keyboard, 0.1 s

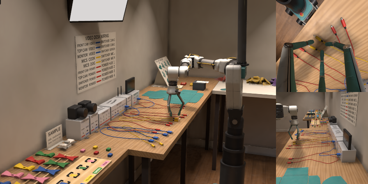R 239 667 2250, 2 100 1, -100 2 10, 40, tips 0 -40 199, 17 10 199, -17 10 199. Base. Camera 717, 0 22 98, 100 0 0

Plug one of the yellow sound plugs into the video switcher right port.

> d1 f1
